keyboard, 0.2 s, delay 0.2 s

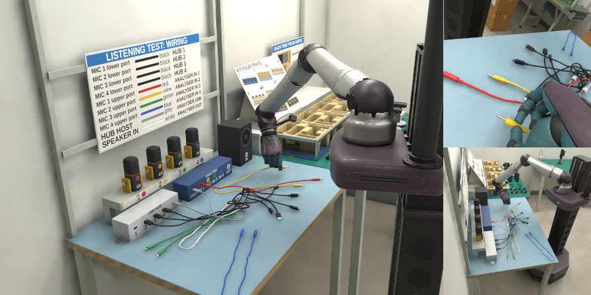R 196 697 1580, 17 99 -1, -5 0 -100, 0, tips 18 37 105, 19 54 108, 6 45 63, -10 43 55, -22 42 51. Base. Camera 729, -2 35 94, 100 4 0

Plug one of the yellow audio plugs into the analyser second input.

> a10 r20 s16 e9
